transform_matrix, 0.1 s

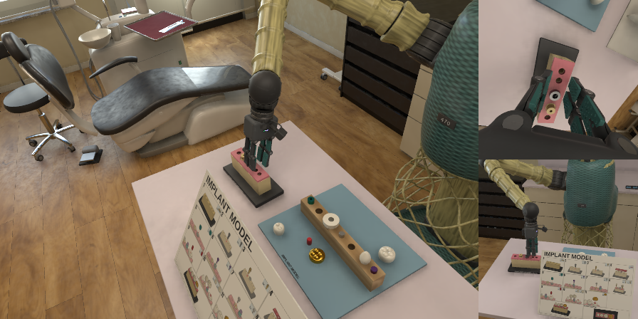R 729 -163 116, 21 2 -98, 97 13 21, 33. Base. Camera 982 545 794, -20 -72 -66, -92 37 -12
matrix: -0.132 0.970 0.206 0.729 0.991 0.130 0.023 -0.163 -0.005 0.207 -0.978 0.116; gripper: 0.033
base: 0.000 0.000 0.000

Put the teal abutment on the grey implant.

matrix: -0.117 0.920 0.375 0.708 0.993 0.099 0.066 -0.112 0.024 0.380 -0.925 0.116
